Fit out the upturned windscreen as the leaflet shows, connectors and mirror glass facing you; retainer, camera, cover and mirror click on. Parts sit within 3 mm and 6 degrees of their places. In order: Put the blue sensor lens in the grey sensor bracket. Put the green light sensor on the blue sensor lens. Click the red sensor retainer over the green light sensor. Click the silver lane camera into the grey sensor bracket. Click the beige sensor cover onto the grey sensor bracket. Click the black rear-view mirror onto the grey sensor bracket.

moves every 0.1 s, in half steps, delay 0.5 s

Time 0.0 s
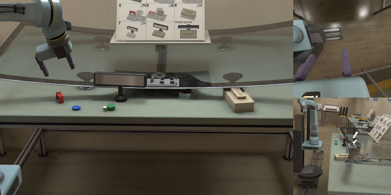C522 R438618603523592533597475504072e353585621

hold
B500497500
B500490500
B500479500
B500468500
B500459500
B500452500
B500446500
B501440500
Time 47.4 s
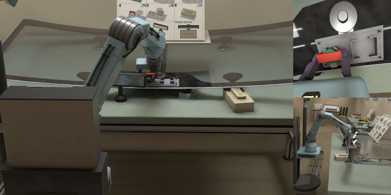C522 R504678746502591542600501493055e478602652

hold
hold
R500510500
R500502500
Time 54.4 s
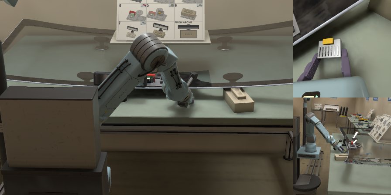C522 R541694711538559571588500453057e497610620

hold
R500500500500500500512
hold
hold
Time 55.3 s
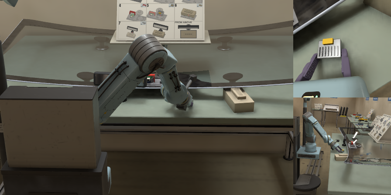C522 R540694706538559571588500453060e496609613

hold
hold
R500498500496502502500
R500498500492502505500
R501498503486504508500
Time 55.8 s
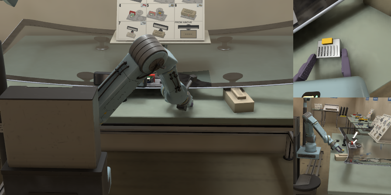C522 R540694706538559571588500453069e497609613

R506498502479506510500
R504494505474506514500
R503494502472506518500
R502492504472506518500
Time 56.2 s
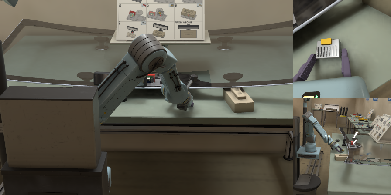C522 R540694706538560570588500452069e496609614

R502492504475506517500
R501492503479506515500
R502494501484506511500
R502498501488504507500
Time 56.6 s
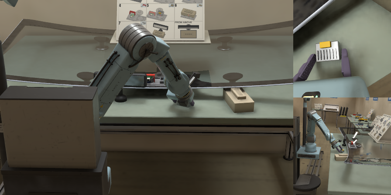C522 R541694706534574558586500449069e488603624

R502500501492502505500
R499500502
R495500504
hold
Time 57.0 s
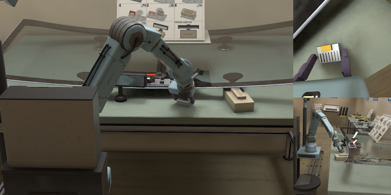C522 R541692707527586542584500446069e480600638

hold
R500502500500500500478
hold
R500500500
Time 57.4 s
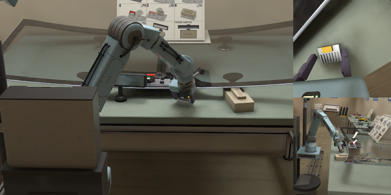C522 R541692708525589538583500445069e479600642

hold
hold
hold
hold
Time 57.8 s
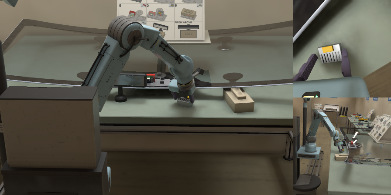C522 R541692708525589538583500445064e479600642

hold
R500486500
R499470502500498500500
R495458504500490500500
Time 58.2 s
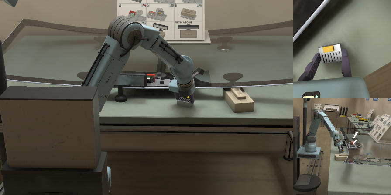C522 R541692708525589538583500445055e479600642

R492454509500480500500
R490462512500470500500
R488476516500464500500
R488488516500462500500
R488490516499462502500
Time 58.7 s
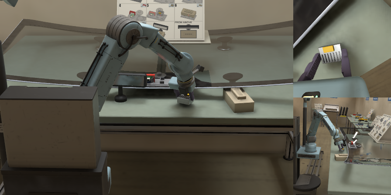C522 R541689708525589538584500445055e477599641

R488490516499462502500
R488492516500462500500
R486492515500462500500e528514489
R486492515500462500500e528516489
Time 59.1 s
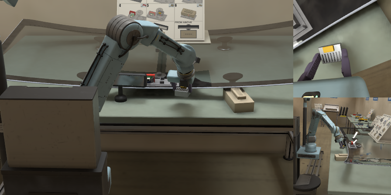C522 R538681711515589543595500467055e477598638

R489492514500464500500
R488492516500462500500
R486492515500462500500
R487492513499464502500
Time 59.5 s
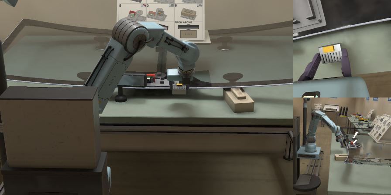C522 R535679714502589545600500496055e482600636

R487492513499464502500
R488494516500462500500
R487494513500462500500
R487494513500464500500e526522512
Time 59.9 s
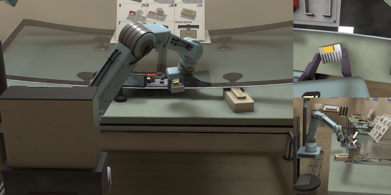C522 R532677717489589544597500525055e488604635

R487492513500464500500e525524513
R489494514499462502500e521524518
R487494513499462502500e521524523
R487494513498464499500
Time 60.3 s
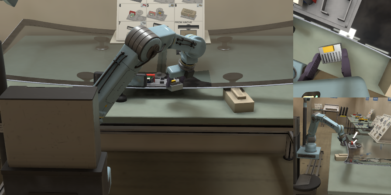C522 R529676720478589540588500548055e493608637

R488494511498462499500
R490494512500462500500
R490494512500464500500
R487494513500464500500
